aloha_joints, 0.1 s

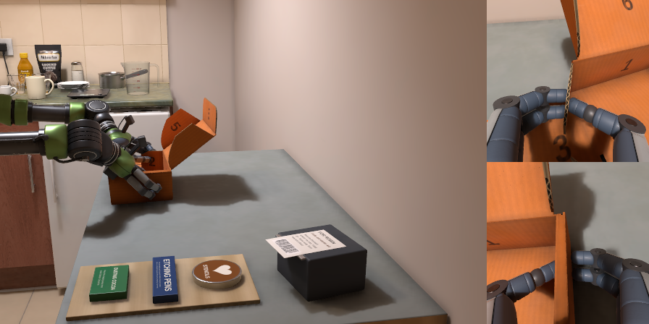R joints -6 -15 104 52 -56 56, 507 -101 28, 71 8 -70, 10 -99 -2, 10, tips 0 -15 128, 12 12 129, -12 11 129. L joints 10 -18 102 66 -71 20, 494 142 40, 83 -26 -50, -33 -94 -5, 0, tips 0 7 129, 12 -7 130, -12 -7 130. Torso joints 657. Base. Camera 523 -1341 444, 15 95 -27, 99 -16 0
[0.178, -0.313, 1.774, 1.152, -1.247, 0.344, 0.00, 0.000, 0.007, 0.129, 0.012, -0.007, 0.130, -0.012, -0.007, 0.130, -0.112, -0.270, 1.820, 0.899, -0.972, 0.983, 0.08, 0.000, -0.015, 0.128, 0.012, 0.012, 0.129, -0.012, 0.011, 0.129, 0.657, 0.000, 0.000, 0.000]

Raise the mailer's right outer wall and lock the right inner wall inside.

[0.175, -0.307, 1.754, 1.153, -1.243, 0.339, 0.00, 0.000, -0.004, 0.122, 0.012, 0.004, 0.123, -0.012, 0.009, 0.117, -0.122, -0.275, 1.829, 0.890, -0.952, 0.988, 0.07, 0.000, -0.014, 0.127, 0.012, 0.013, 0.129, -0.012, 0.012, 0.128, 0.657, 0.000, 0.000, 0.000]
